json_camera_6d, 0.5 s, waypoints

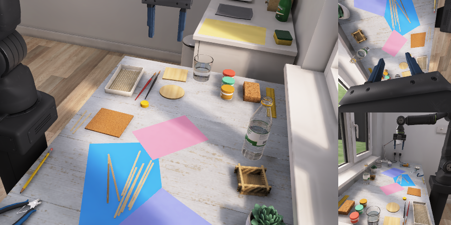R -8 -192 775, -7 80 60, -98 -16 10, 60. Camera 693, 7 -80 -60
{"arm": {"position": [-0.008, -0.192, 0.775], "rotation": [-0.174, 0.578, -0.797, -0.983, -0.155, 0.101], "gripper": 0.060}}

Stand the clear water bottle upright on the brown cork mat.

{"arm": {"position": [0.131, -0.157, 0.800], "rotation": [0.421, 0.563, -0.711, -0.905, 0.204, -0.374], "gripper": 0.048}}
